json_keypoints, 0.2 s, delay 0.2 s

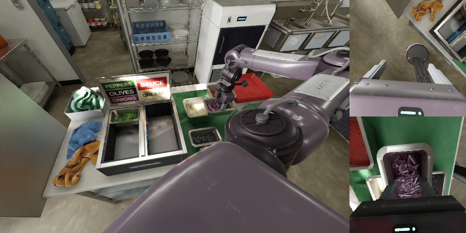R 267 -597 190, 0 -1 -100, -81 59 0, 62. L 366 251 535, 0 0 -100, 0 -100 0, 110. Base. Head -47 52. Camera 105 -58 731, 42 -45 -79, -73 -68 0
{"right": {"points": [267.8, -596.2, 310.1, 300.3, -621.6, 190.2, 234.4, -573.4, 190.0]}, "left": {"points": [366.5, 250.7, 654.9, 366.1, 185.8, 534.9, 366.1, 315.8, 535.0]}, "base": [0.0, 0.0, 0.000], "head": [-0.818, 0.901]}

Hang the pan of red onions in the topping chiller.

{"right": {"points": [306.3, -501.6, 317.9, 344.2, -530.4, 197.8, 267.3, -473.2, 198.0]}, "left": {"points": [365.5, 251.0, 655.2, 365.2, 185.9, 535.3, 365.2, 315.9, 535.2]}, "base": [-0.1, 0.0, 0.000]}
